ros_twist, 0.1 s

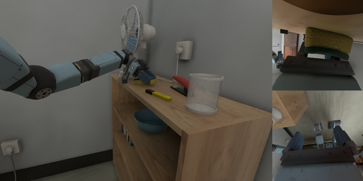R 583 93 1072, 0 0 -100, 0 -100 0, 94. L 596 698 832, 52 -65 -56, 78 62 0, 46. Camera 307 133 950, 35 90 -27, 93 -35 3

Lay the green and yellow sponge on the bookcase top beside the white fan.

right_twist: {linear: {x: 0.000, y: 0.000, z: 0.000}, angular: {x: 0.00, y: 0.00, z: 0.00}}
right_gripper: {position: 0.094}
left_twist: {linear: {x: -0.001, y: 0.008, z: -0.003}, angular: {x: 0.00, y: 0.00, z: 0.00}}
left_gripper: {position: 0.043}
